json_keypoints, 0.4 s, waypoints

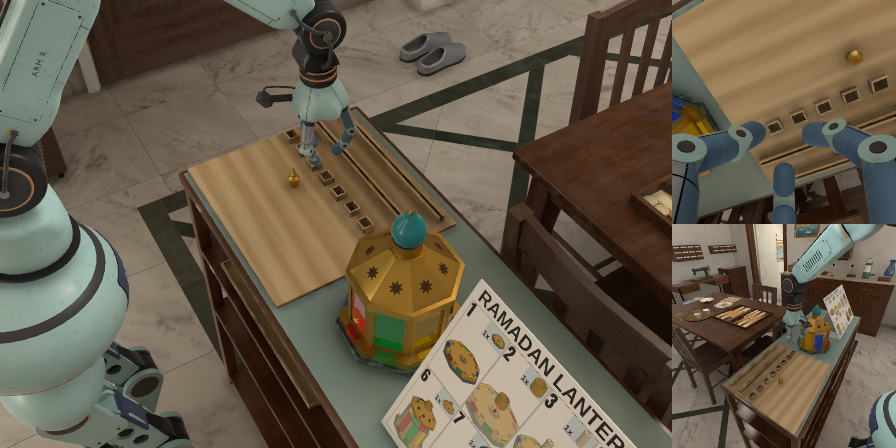R 475 -68 200, 0 -1 -100, 81 58 -1, 33, tips 0 -25 147, 21 12 146, -21 12 146. Base. Camera 29 -915 1052, 33 59 -74, 87 -50 -1
{"arm": {"points": [474.6, -65.9, 320.0, 453.1, -83.1, 200.2, 496.4, -51.9, 199.9], "thumb": [0.0, -25.1, 146.8], "index": [21.2, 12.4, 146.3], "middle": [-21.2, 12.4, 146.5]}, "base": [0.0, 0.0, 0.000]}

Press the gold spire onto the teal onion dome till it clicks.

{"arm": {"points": [473.0, 51.4, 204.9, 455.4, 30.7, 84.9, 491.1, 71.0, 84.8], "index": [21.6, 12.7, 146.4], "middle": [-21.2, 12.4, 146.6]}, "base": [-0.1, -0.2, 0.000]}
